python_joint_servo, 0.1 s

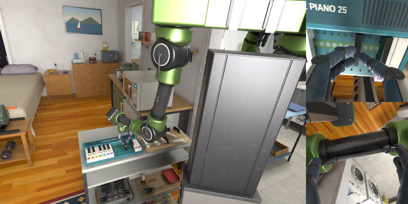R joints -5 77 128 -3 115 2, 274 -199 1612, 0 0 -100, 100 0 0, 126, tips 0 -75 146, 12 74 147, -12 74 147. L joints 55 3 85 38 -103 72, 353 492 917, 1 0 -100, 55 -84 0, 4, tips 0 11 145, 12 -10 147, -12 -10 146. Torso joints 815. Base. Camera -619 191 1641, 92 12 -38, 15 -99 6
right.servo_j([-0.079, 1.343, 2.240, -0.057, 2.003, 0.036])
right.gripper.move(0.126)
right.move_thumb(0.000, -0.075, 0.146)
right.move_index(0.012, 0.074, 0.147)
right.move_middle(-0.012, 0.074, 0.147)
left.servo_j([0.962, 0.060, 1.491, 0.666, -1.792, 1.256])
left.gripper.move(0.004)
left.move_thumb(0.000, 0.011, 0.145)
left.move_index(0.012, -0.010, 0.147)
left.move_middle(-0.012, -0.010, 0.146)
torso.move(0.815)
base.move(0.000, 0.000, 0.000)

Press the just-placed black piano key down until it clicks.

right.servo_j([-0.081, 1.343, 2.239, -0.058, 2.005, 0.037])
left.servo_j([0.963, 0.065, 1.460, 0.663, -1.771, 1.239])
left.gripper.move(0.005)
left.move_thumb(0.000, 0.012, 0.145)
left.move_middle(-0.012, -0.010, 0.147)
